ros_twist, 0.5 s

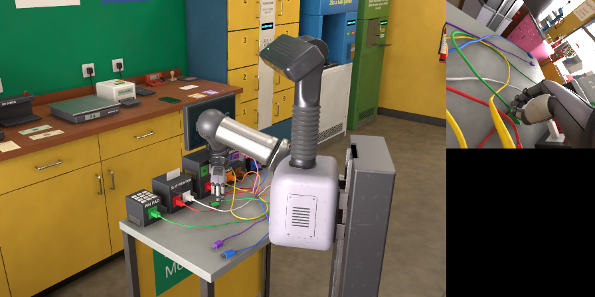R 341 -349 878, 2 5 -100, -15 99 4, 0, tips 13 33 103, 19 42 104, 5 48 104, -8 34 53. Base. Camera 21 1026 1617, 20 -91 -36, -98 -22 -1

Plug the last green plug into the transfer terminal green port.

twist: {linear: {x: -0.019, y: 0.010, z: 0.043}, angular: {x: 0.00, y: 0.01, z: 0.00}}
gripper: {position: 0.000}
thumb: {thumb_x: 0.000, thumb_y: 0.001, thumb_z: 0.004}
index: {index_x: 0.000, index_y: 0.002, index_z: 0.003}
middle: {middle_x: 0.000, middle_y: -0.008, middle_z: 0.003}
ring: {ring_x: 0.000, ring_y: 0.000, ring_z: 0.006}
cmd_vel: {linear: {x: 0.000, y: 0.000}, angular: {z: 0.000}}
